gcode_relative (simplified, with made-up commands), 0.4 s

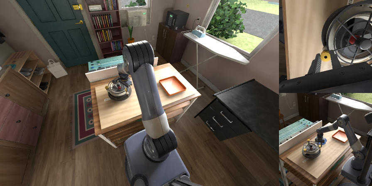R 551 34 167, 0 1 -100, 89 46 0, 28. Base. Head -22 52. Camera 12 126 796, 57 -23 -79, -37 -93 0

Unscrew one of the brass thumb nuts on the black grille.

G91 G1 X-0.2 Y-0.1 Z-0.8 A-0.3 B-0.2 C44.6 S20.5
